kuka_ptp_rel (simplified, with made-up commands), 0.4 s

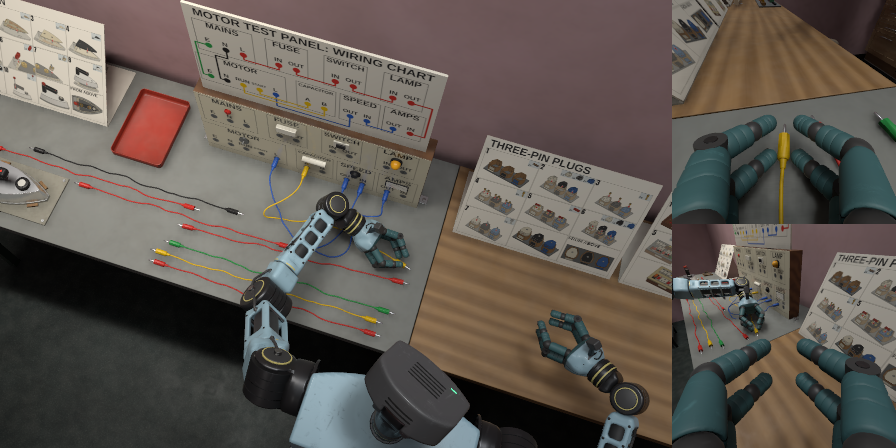R joints -32 42 42 126 116 -66 33, 399 -287 209, 55 79 -29, 82 -57 0, 22, tips 18 -19 131, 19 19 131, -19 19 131, -19 -19 131. L joints 40 23 -35 59 103 -86 -2, 508 74 29, -19 -88 -43, -98 21 0, 14, tips 19 16 131, 19 -14 130, -19 -15 130, -19 15 130. Torso joints 662. Base. Camera -126 70 1682, 38 10 -92, 32 -95 2

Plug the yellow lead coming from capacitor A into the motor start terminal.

R: GRIP(22.8)
L: PTP_REL {A1 0.02, A2 -0.04, A3 0.00, A4 -0.11, A5 -0.02, A6 -0.01, A7 -0.08}
L: GRIP(7.8)
L: SET_thumb({thumb_x 0.0, thumb_y -5.3, thumb_z -0.1})
L: SET_index({index_x 0.0, index_y 4.8, index_z -0.2})
L: SET_middle({middle_x 0.0, middle_y 4.9, middle_z -0.3})
L: SET_ring({ring_x 0.0, ring_y -4.5, ring_z -0.2})
